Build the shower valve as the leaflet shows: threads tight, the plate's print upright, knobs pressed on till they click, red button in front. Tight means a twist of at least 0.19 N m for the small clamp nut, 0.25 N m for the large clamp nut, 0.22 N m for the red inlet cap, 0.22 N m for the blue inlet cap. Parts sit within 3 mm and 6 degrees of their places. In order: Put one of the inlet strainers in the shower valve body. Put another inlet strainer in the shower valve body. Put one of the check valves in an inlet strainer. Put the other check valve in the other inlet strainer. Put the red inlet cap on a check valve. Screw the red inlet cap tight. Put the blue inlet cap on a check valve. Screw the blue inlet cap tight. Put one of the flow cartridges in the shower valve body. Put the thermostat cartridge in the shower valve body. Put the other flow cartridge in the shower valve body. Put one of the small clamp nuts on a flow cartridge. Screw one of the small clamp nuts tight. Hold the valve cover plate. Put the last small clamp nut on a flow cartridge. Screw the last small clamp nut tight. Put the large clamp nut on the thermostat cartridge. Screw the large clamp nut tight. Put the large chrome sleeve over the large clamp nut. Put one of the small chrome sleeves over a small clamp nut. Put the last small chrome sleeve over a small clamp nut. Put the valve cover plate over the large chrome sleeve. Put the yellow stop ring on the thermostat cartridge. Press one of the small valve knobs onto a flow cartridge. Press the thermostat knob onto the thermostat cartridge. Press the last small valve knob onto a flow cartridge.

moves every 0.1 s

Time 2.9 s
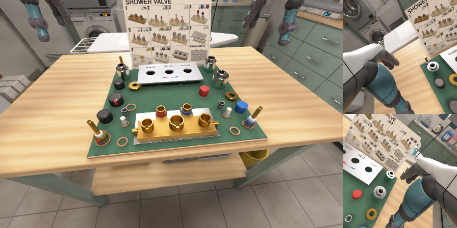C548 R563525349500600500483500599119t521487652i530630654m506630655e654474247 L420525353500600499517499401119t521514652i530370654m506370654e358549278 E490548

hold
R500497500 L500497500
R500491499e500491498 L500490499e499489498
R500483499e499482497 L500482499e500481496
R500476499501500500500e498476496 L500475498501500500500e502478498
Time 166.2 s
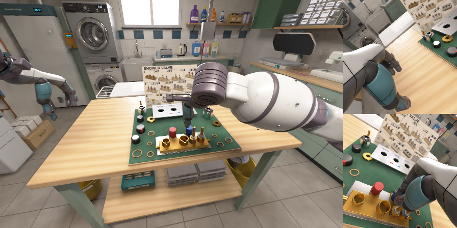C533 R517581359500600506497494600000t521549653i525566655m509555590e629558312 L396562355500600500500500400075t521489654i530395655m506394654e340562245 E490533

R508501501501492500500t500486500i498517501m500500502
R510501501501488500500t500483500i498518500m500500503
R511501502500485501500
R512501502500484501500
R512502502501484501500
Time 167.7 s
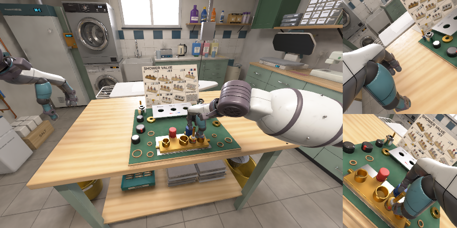C533 R525594361496600507458493590017t521531653i523584655m509554592e646562294 L396562355500600500500500400075t521489654i530395655m506394654e339562245 E490533

hold
R500501500
Rt500502500i500497500
Rt500505500i500494500
Rt500505500i500494500
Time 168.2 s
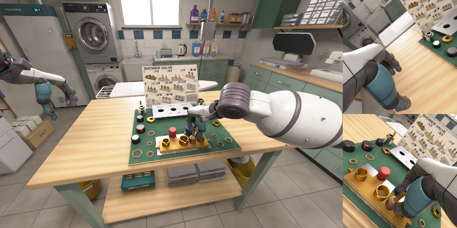C533 R525595361496600507458492590012t522534653i523580655m509554592e646563294 L396562355500600500500500400075t521489654i530395655m506394654e339562245 E490533

Rt500504500i501494500
Rt500504500i501494500
Ri501494500
Rt500504500i501494500
Rt500504500i501494500
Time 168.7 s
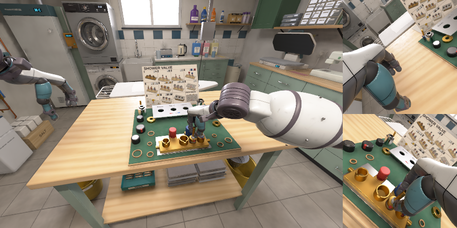C533 R525595361496600507458492590003t522540653i524572655m509554592e646563294 L396562355500600500500500400075t521489654i530395655m506394654e339562245 E490533

Rt500504500i501494500
Rt500504500i500499499
Rt500504499i501493498
Rt501510497i502488496m500500496
R500499500t501516494i503481493
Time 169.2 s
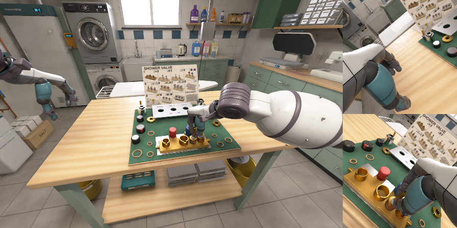C533 R525595361496600507458493590000t522542653i525569655m509555590e646563294 L396562355500600500500500400075t521489654i530395655m506394654e339562245 E490533

R500493500m500500496
R500485500t502517495m500500496
R500480500m500500496
R499478500i502484494m500500496e500488504
R495479500m500500496e497490507
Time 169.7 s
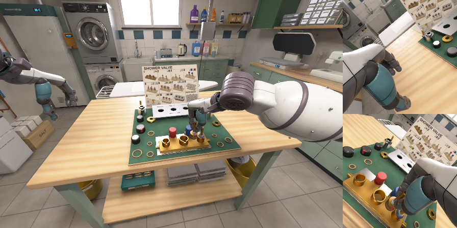C533 R525587361496600507458492590000t520542653i525568655m509555584e646560295 L396562355500600500500500400075t521489654i530395655m506394654e339562245 E490533

R491482499
R484489498t504517495m500500496
R480494498
R479498498
R483499498m500501498
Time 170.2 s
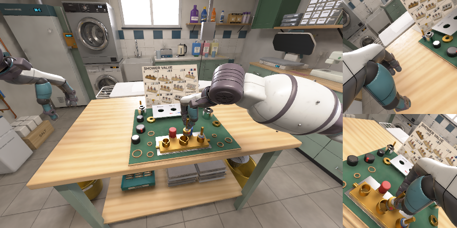C533 R516583360497600507458493590000t521542653i525568655m509555580e639560303 L396562355500600500500500400075t521489654i530395655m506394654e340562245 E490533

R490500499
hold
R500499499
hold
hold
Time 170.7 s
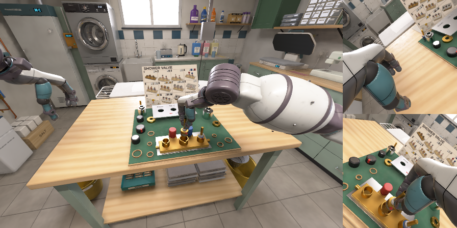C533 R514582359497600507458492590000t521542653i525568655m509556578e636560305 L396562355500600500500500400075t521489654i530395655m506394654e339562245 E490533

hold
R500503501500503500500
R500506501499506501500
R500508501499507501500
R500509501499508500500
